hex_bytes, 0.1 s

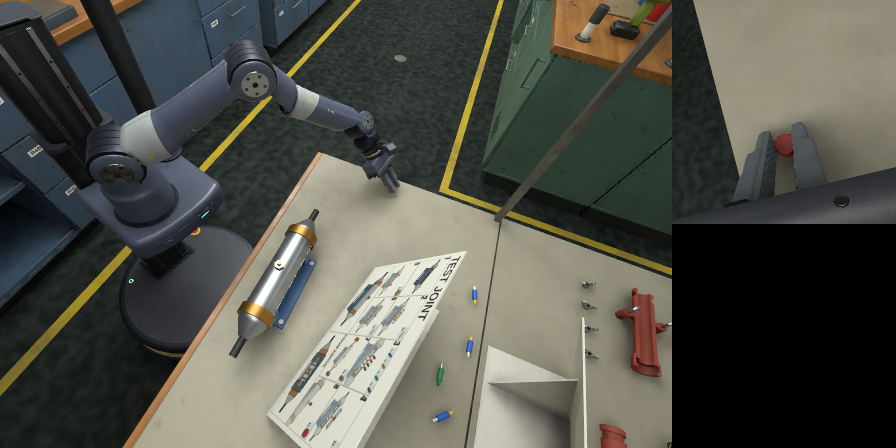R 241 766 666, 58 73 -36, -53 0 -85, 17. Base. Camera 785, 7 83 56, 100 -8 0

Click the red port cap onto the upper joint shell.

80E7F87EB800800800E91800800800
